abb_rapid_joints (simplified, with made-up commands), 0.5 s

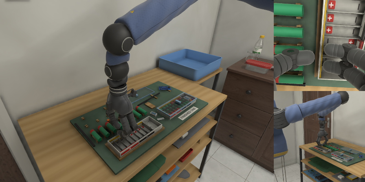R joints 108 18 -119 109 -63 9 2, 687 0 51, 0 0 -100, -100 4 0, 13, tips 0 -19 159, 15 17 160, -15 17 160. Torso joints 638. Base. Camera 288 308 520, 61 -61 -50, -70 -71 1
MoveAbsJ [108.2,17.8,-118.9,109.2,-62.9,8.7,1.5], v10, fine, tool0;
g_MoveTo 13.5;
Set_thumb [0.0,-19.1,158.9];
Set_index [15.2,16.7,160.1];
Set_middle [-15.2,17.0,160.2];
Set_torso [638.2];
Set_base [0.0,0.0,0.0];

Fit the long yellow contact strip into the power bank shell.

MoveAbsJ [107.9,20.0,-119.7,109.5,-62.9,8.2,-0.6], v60, fine, tool0;
Set_thumb [0.0,-19.4,158.9];
Set_index [15.2,16.7,160.0];
Set_middle [-15.2,16.7,160.2];
Set_base [-0.1,0.1,0.0];
